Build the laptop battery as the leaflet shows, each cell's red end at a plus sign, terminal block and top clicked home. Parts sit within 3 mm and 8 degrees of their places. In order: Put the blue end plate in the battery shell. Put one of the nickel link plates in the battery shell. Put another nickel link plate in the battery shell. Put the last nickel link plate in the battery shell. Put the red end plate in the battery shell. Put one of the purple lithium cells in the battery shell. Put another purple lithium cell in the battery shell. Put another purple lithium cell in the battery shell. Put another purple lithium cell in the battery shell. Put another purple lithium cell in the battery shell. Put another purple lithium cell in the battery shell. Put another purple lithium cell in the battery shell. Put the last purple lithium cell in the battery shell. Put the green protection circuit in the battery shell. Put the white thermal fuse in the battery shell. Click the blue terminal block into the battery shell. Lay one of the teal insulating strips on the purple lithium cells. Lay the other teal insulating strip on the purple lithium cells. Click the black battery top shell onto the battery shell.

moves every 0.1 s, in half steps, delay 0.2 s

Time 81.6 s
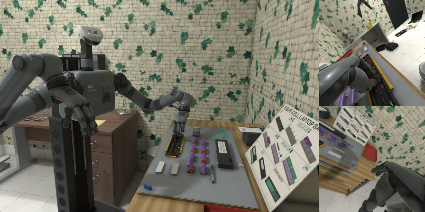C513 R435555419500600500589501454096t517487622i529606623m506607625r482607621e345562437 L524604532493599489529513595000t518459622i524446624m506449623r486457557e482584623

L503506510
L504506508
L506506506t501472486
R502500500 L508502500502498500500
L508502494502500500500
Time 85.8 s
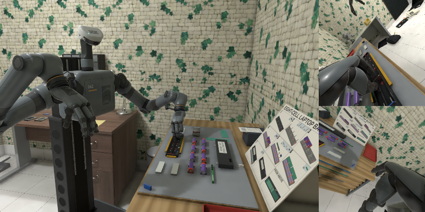C513 R435556419499600500589501454096t517487622i529606623m506607625r482607621e345562437 L524604533512598486530510595013t517468624i525438625m506438624r487460566e477585628

L517458519500500502500t500498500i500502500m500502500
L534460538502500506500i500501500
L549470557502500506500
L562480573502500508500
L571486582504498508500
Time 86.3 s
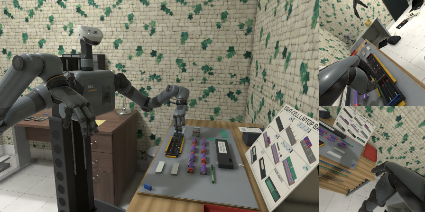C513 R435556418500600500589501454096t517487622i529606623m506607625r482607621e345562437 L531594541509599487530510595009t517466624i525440625m506440624r487460566e481580630

L573492586504498508500
L573500586503498510500
L571508580503498510500
L564514573504500508500
L549520559504500506500
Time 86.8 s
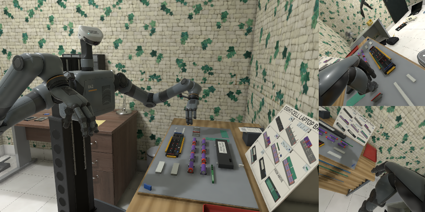C513 R435556419500600500589501454096t517487622i529606623m506607625r482607621e345562437 L549593562501599489528510596009t517466624i525440625m506441624r487460566e486573631

L539524546
L526526529502498502500
L513524515
L504516506502500500500
L500508502
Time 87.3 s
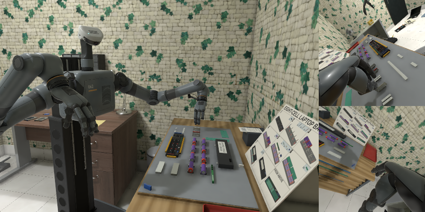C513 R435556419500600500589501454096t517487622i529606623m506607625r482607621e345562437 L560599575497600491527510596009t517466624i525440625m506441624r487460566e490570628

hold
hold
hold
L500510498
L500520498
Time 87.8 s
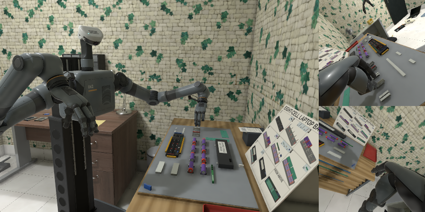C513 R435556419499600500589501454096t517487622i529606623m506607625r482607621e345562437 L560601575497600491527509596009t517466624i525440625m506441624r487460566e489570628

L498526498
L500526500t500497500i500504500m500503500
L500518500t500495500i499506500m500505500
Lt500495500i499506500
Lt500499500i499506500m500505500
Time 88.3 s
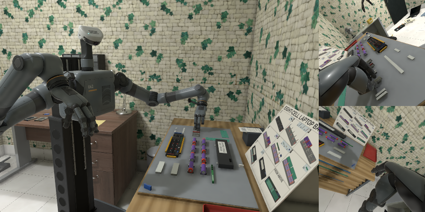C513 R435556419499600500589501454096t517487622i529606623m506607625r482607621e345562437 L560607575497600491527509596004t517464624i524443625m506443625r487460566e489572628

L500502500t501493498i500505498m500503499
Lt503479492i499511495m500509496r500499498
Lt505467485i499516492m500514492r500500497
L500502500t505466482i498519491m500516490
Lt505468483m500517490r500500497
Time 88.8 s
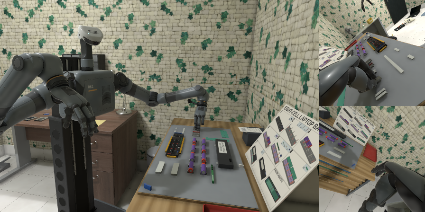C513 R435556419500600500589501454096t517487622i529606623m506607625r482607621e345562437 L560606575497600491527509596000t517459623i524447625m506446625r487460564e489572628

L500500500r500500497
L500492500
L500482500r500500497
L500462498
L496450494
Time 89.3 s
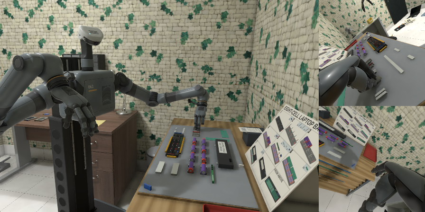C513 R435556419499600500589501454096t517487622i529606623m506607625r482607621e345562437 L560605575497600491527509596000t516459623i524447625m506447624r487460561e489572628

L483454477i498520490r500499498
L469462454502500502500
L456472434502500504500
L446478421500500506500m500516490r500499499
L439486409500500506500
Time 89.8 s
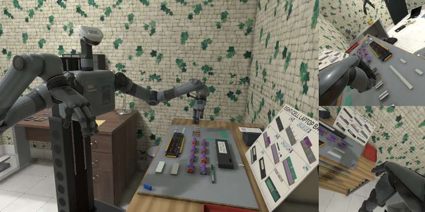C513 R435556419499600500589501454096t517487622i529606623m506607625r482607621e345562437 L554594566496600493527508596000t516459623i524447625m506447624r487459558e489571628

L439490405500500506500
L437496403500500506500
L437500403500500506500
L437506407500500506500
L441510411498500506500
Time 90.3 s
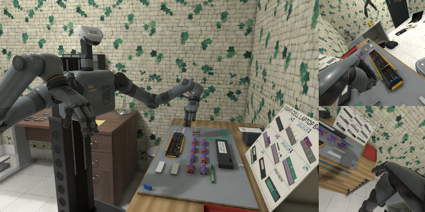C513 R435556419499600500589501454096t517487622i529606623m506607625r482607621e345562437 L536592540491599494526508596000t516459623i524447625m506447624r487458557e490576622

L448514421498500504500
L454518430500498504500
L465524446
L474528461498500502500
L485528479
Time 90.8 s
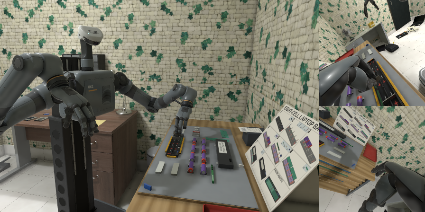C513 R435556419499600500589501454096t517487622i529606623m506607625r482607621e345562437 L522597518486599494525509596000t516459623i524447625m506447624r487458557e490580613

L496526494
L500518500500500500500
hold
hold
L500500500
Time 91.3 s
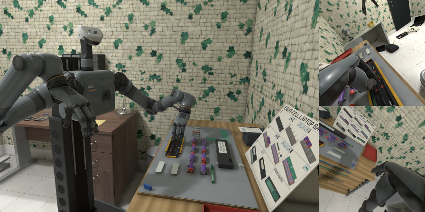C513 R435556419500600500589501454096t517487622i529606623m506607625r482607621e345562437 L520602516486599494525509596000t516459623i524447625m506447624r487458557e489583612

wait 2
L500504504496500502500
L500508506494500504500
L498510504494500504500
L498508500
L500504498500502500500
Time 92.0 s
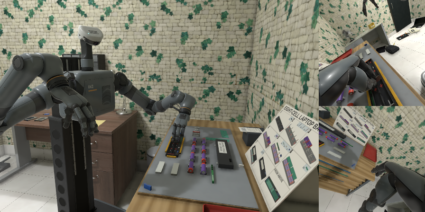C513 R435556419499600500589501454096t517487622i529606623m506607625r482607621e345562437 L520603517483598490525514596000t516459623i524447625m506447624r487458557e487584613

L500502494
L500502492
L500502492
L500500494
L502500496
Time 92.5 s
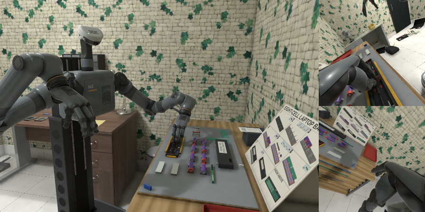C513 R435556419499600500589501454096t517487622i529606623m506607625r482607621e345562437 L520604516483598491526513596000t516459623i524447625m506448624r487458557e488584611

L508502498
L510502501500498500500
L510502505500494498500
L510502507498490494500
L508502506497500488500
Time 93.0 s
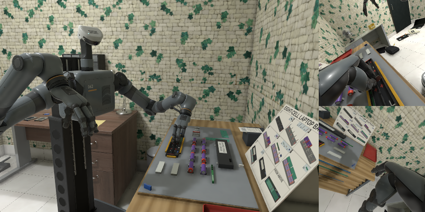C513 R434555419500600500589501454096t517487622i529606623m506607625r482607621e345562437 L521604516484598491524513596000t517458623i524447625m506447624r487458557e488584611

L506502504497514484500t505470485m500517489r500499499
L504502504497516484500
R504500500 L504504504497510484500
L504502502497492488500
L504502500500476492500
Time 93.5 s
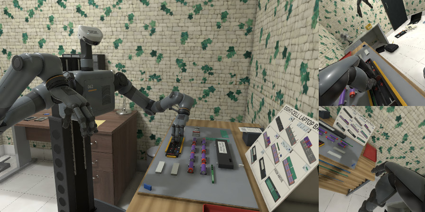C513 R435556419500600500589501454096t517487622i529606623m506607625r482607621e345562437 L521604516495599488533513594000t517459623i524447625m506448624r486457556e487584614

L502502498500478494500
L502502500498490494500
L500502500498502494500
L500502502500512494500
R500500500
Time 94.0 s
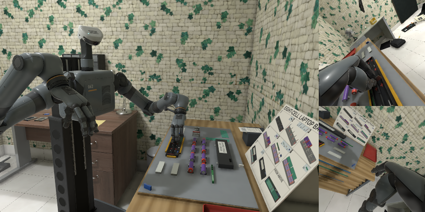C513 R435555419500600500589501454096t517487622i529606623m506607625r482607621e345562437 L520604516502599487524512596000t517459623i524448625m506447624r486457556e484586617

L500502502500504500500
R500500500
hold
hold
L500504500
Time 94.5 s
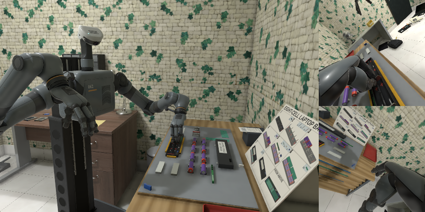C513 R435555419500600500589501454096t517487622i529606623m506607625r482607621e345562437 L520604516501599487528512595000t517459623i524448625m506448624r486457556e485585616

L500506500t503476489i499515493m500513492
Lt501492497i500505498m500505498
Lt500501500i500499500m500499500
Lt500501500i500499500m500499500
Lt500502500i500498500m500498500
Lt500502500i500498500m500498500
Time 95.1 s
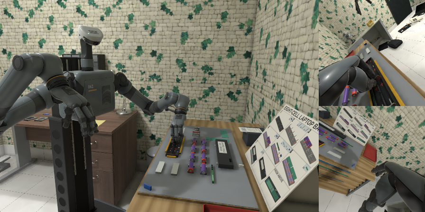C513 R435555419500600500589501454096t517487622i529606623m506607625r482607621e345562437 L520604516502599487528512595000t516461623i524446625m506446625r486457556e484585616

Lt500506500i501494500m500494500r500501502
Lt501509500i501492499m500493499r500501505
Lt501510501i501494500m500494500r500501505
Lt501509501i500497500m500497500r500501505
Lt500508501r500501505
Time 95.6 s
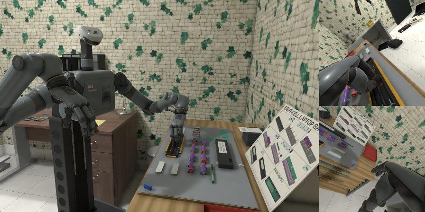C513 R435555419500600500589501454096t517487622i529606623m506607625r482607621e345562437 L520604516502599487528512595008t517465622i525439624m506440624r487458559e484585616

L500504502t500507501r500501505
hold
L500504502t500506502r500501502
hold
Lt500505502
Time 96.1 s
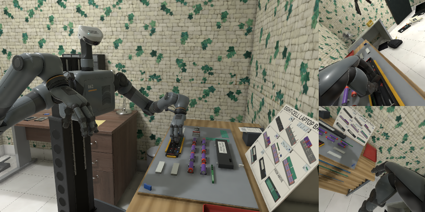C513 R435555419500600500589501454096t517487622i529606623m506607625r482607621e345562437 L520604516502599487528512595015t517469623i525438625m506438624r487459566e484585616

L502504502504500508500
L504502500507498518500
L506502498507498522500t500504501
L506504500507500522500t500502501
L506504502507500522500
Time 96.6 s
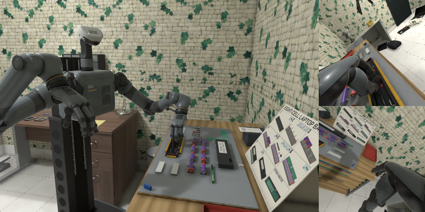C513 R435555419500600500589501454096t517487622i529606623m506607625r482607621e345562437 L520604516494599490526511596017t517471624i525438625m506438624r487460567e487584614

L506504502507500520500t500501500
hold
L500502500500498504500t499501500
hold
Lt499495500i500505500m500504500
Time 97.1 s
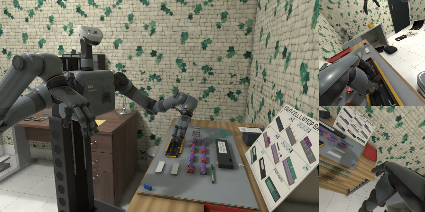C513 R435556419499600500589501454096t517487622i529606623m506607625r482607621e345562437 L521604516479598496525510596016t517470624i525438625m506438624r487460567e489583610

Lt500494500
Lt500493499i500505500m500504500
Lt500493499i499505500m500505500
Lt500494500i500505500
Lt500496500i499506500m500505500
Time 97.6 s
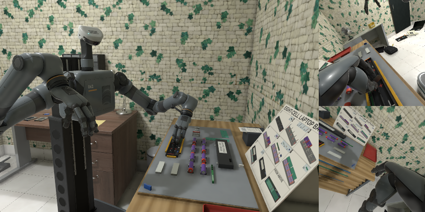C513 R435555419499600500589501454096t517487622i529606623m506607625r482607621e345562437 L521604516479598495524510597006t517465624i524442625m506442624r487460567e489583610

Lt500496500m500504500
Lt502489495i499507497m500505497r500500499
Lt504475489i499512494m500510494r500500497
Lt505466481i499517491m500514491
Lt504470485i499516493m500512493r500500497
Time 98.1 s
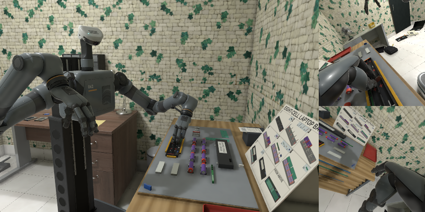C513 R435555419499600500589501454096t517487622i529606623m506607625r482607621e345562437 L521604516479598495524510597000t517461624i524447625m506447624r487460566e489583610

Lt503477490i499513495m500510495r500500497
Lt504478490i499513494r500500497
Lr500500497
Lr500500497
hold
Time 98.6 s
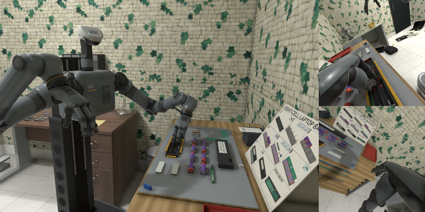C513 R435555419499600500589501454096t517487622i529606623m506607625r482607621e345562437 L521604516479598495524510597000t516459623i524447625m506447624r487460561e489583610

Lr500499498
L500498500
L502494500
L500492502500500498500r500499499
L498490504500500492500
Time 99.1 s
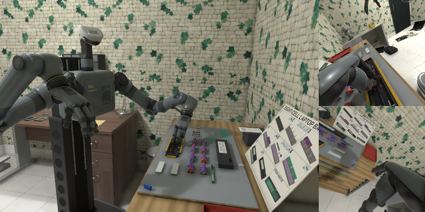C513 R435555419499600500589501454096t517487622i529606623m506607625r482607621e345562437 L521604516479598495524510597000t516459623i524447624m506447624r487459558e489583610

L496490504497500490500
L496492502498500492500r500499499
L498496502
L500498500500500498500
L500500500
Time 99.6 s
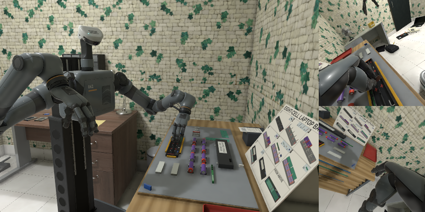C513 R435555419500600500589501454096t517487622i529606623m506607625r482607621e345562437 L520602517485599494525510596000t516459623i524447624m506447624r486457557e489583612

hold
hold
L500506502
L500510502498500500500
L500510500
L500508500
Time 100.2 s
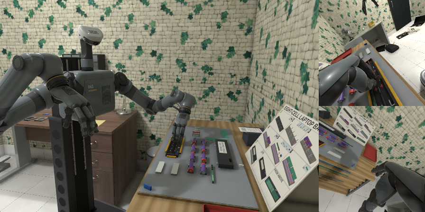C513 R435555419499600500589501454096t517487622i529606623m506607625r482607621e345562437 L520603517485599494525510596000t516459623i524447624m506447624r486457557e488583613

L500506498
L498506494t504474488i499515493m500512493
L498506492t505471485i499517492m500513492
L500506492t505468483i498519491m500515491
L502506492
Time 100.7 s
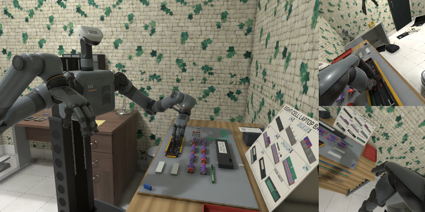C513 R435555419500600500589501454096t517487622i529606623m506607625r482607621e345562437 L520603516486599493525511596000t516459623i524447624m506447624r486457557e488583612

L504500496t504474488i499515493m500512494
L506500500m500511494
L512500501498498500500t505471486i499517493m500513493
L512500505498494498500t505468483i498518491m500515491
L510502507498492494500t505469483
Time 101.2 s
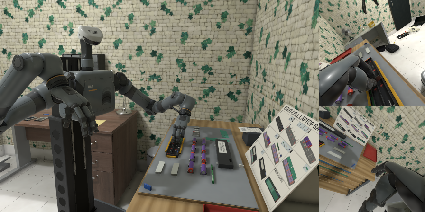C513 R435555419500600500589501454096t517487622i529606623m506607625r482607621e345562437 L521604516485599493525511596000t517459623i524447624m506447624r486457557e488583611

L508502504497502488500i498519491
L504502502497514484500
L504502502497516484500
R504500500 L504502502497510486500
L504502500499492488500
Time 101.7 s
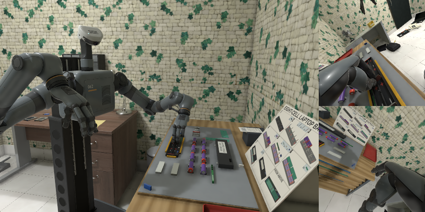C513 R434555419500600500589501454096t517487622i529606623m506607625r482607621e345562437 L521604516494599490531511594000t517458622i524446625m506447624r486457557e487584613

L504500498500476492500
L502500498498478494500
R502502500 L500500500498488494500
R500502498 L500500500500502494500
L500498500500512496500
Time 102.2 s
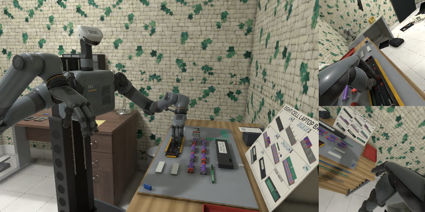C513 R435555419500600500589501454096t517487622i529606623m506607625r482607621e345562437 L521605516502599489520510597000t517458622i524447625m506447624r486457557e484585617

L500498502500510496500
hold
Lt504473487i499518492m500514492
Lt503479491i499514494m500511494
hold
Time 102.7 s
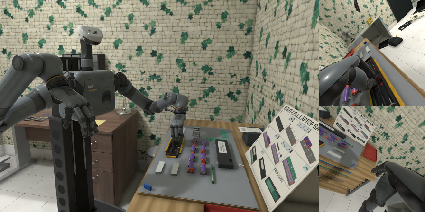C513 R435556418500600500589501454096t517487622i529606623m506607625r482607621e345562437 L520604516504599489526510596000t517458622i524447625m506447624r486457557e485585617

hold
L500504502t502484493i499511495m500508495
Lt501494498i500504499m500503499
Lt500501500i500499500m500499500
Lt500501500i500498500m500498500
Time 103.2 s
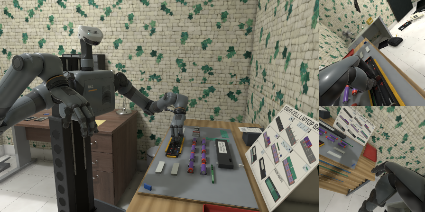C513 R435556418500600500589501454096t517487622i529606623m506607625r482607621e345562437 L520605516504599489526510596000t516459623i524447625m506447624r486457557e485585617

Lt500501500i500498500m500498500
Lt500501500i500497500m500498500
Lt500505500i501493500m500495500r500501502
Lt500508500i501491500m500494500r500501505
Lt500506500i501491499r500501505
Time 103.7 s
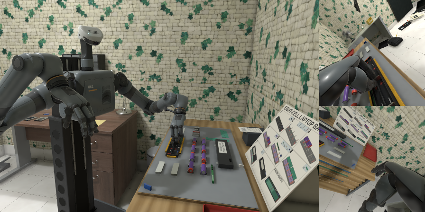C513 R435556419500600500589501454096t517487622i529606623m506607625r482607621e345562437 L520605517504599489526510596002t516463623i524443625m506443624r486458557e485585617

Lr500501505
Li500499500r500501505
Li500502501r500501504
Lt501501501r500501503
Lr500500502
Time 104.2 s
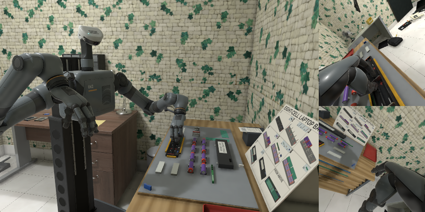C513 R435556418499600500589501454096t517487622i529606623m506607625r482607621e345562437 L520605517504599489526510596014t516468623i525435624m506439624r487459564e485585617

Li500502500
L500500500
L500496500
L500486500
L502474504t500498500i500501500
L511462511500500502500t500494498i500503499m500502499r500500499
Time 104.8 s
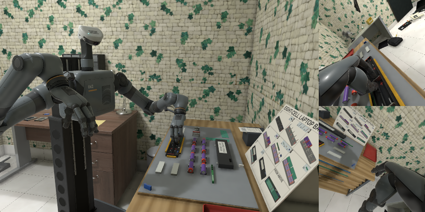C513 R435556418499600500589501454096t517487622i529606623m506607625r482607621e345562437 L520604516504599489526510596013t517469624i525439625m506439624r487460567e485585617

L525458525t500498499i500501499m500499500r500501500
L546466544500500502500i500501500m500501501r500501500
L563474561502500504500t500502501m500501501r500500501
L576484574502502506500
L584494579502502506500r500499500
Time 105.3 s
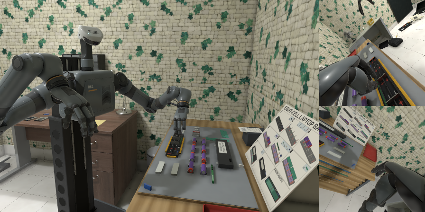C513 R435556418500600500589501454096t517487622i529606623m506607625r482607621e345562437 L528595524503599489526510596009t517466623i525440624m506439625r487460567e488579619

L580502576502500504500
L572508568502500504500
L559518555
L544522544502500502500
L528526527
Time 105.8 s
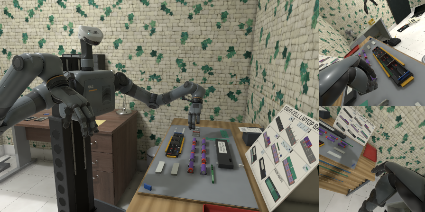C513 R435556419500600500589501454096t517487622i529606623m506607625r482607621e345562437 L549595544498600491527510596009t517467624i525440625m506440625r487459567e492573621

L515524513
L504516504
hold
hold
L498510500
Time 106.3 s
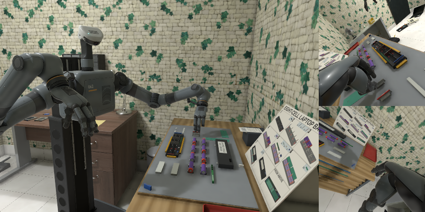C513 R435556418499600500589501454096t517487622i529606623m506607625r482607621e345562437 L554601549497600491527509596009t517467624i525440625m506440625r487459567e492573620

L498520502
L500526500
L500526500t500496500i500503500m500503500
L500518500t500494500i500505500m500505500
L500508500i499505500m500505500
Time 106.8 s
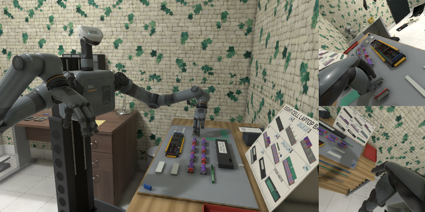C513 R435556419499600500589501454096t517487622i529606623m506607625r482607621e345562437 L554605549497600492527509596009t517467624i525440625m506440625r487459567e491575620

Lt500499500i499506500m500506500
Lt500493497i500503498m500503498
Lt500492497i500503498m500503498r500500498
Lt501490497i500504498m500504497
Li500505499m500505498r500500497
